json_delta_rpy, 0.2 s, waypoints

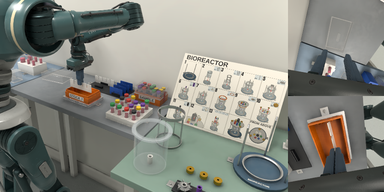R 336 -93 100, 0 0 -100, -100 1 0, 1. L 467 216 202, 0 0 -100, -99 -16 0, 40. Base. Camera -475 -871 578, 79 42 -44, 49 -87 5

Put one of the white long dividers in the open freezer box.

{"right": {"position": {"x": 0.0, "y": 0.0, "z": -10.0}, "grip": 0.00}, "left": {"position": {"x": 0.0, "y": -0.1, "z": -0.4}}}
